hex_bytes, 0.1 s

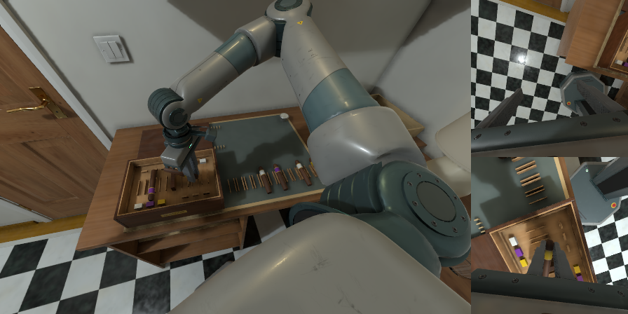R -139 477 313, 1 100 0, -28 0 -96, 18. L -556 329 42, 0 100 0, 80 0 60, 128. Base. Head -37 50. Camera 1430, 0 77 64, 100 0 0

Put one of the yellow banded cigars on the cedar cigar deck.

77F8B180E7FF8019FADF5800800800800800800000800800800800800
